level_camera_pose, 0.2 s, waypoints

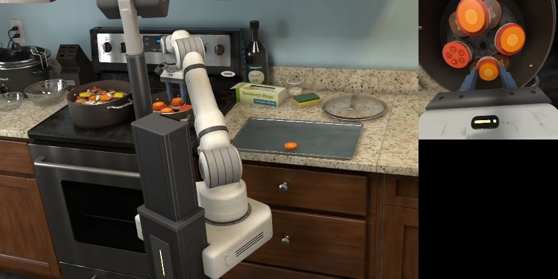R -208 829 2156, 0 100 -1, -86 1 52, 51. Base. Camera 923, -4 43 90, 100 10 0
R448707789500600499414501552051 B500500500

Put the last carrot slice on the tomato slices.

R448706789500600499414500552051 B501500500
